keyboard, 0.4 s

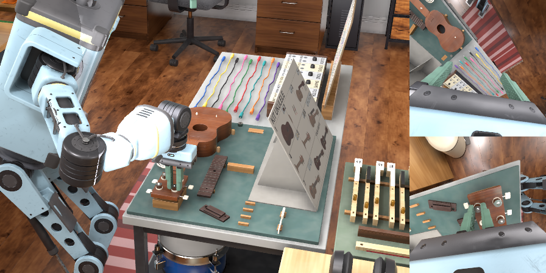R -70 994 1484, 0 100 0, -95 0 31, 15. L -52 668 2068, 0 100 0, -39 0 92, 110. Base. Camera 1878, 1 49 87, 100 -1 0

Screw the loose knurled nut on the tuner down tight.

R> r3 q12 z11
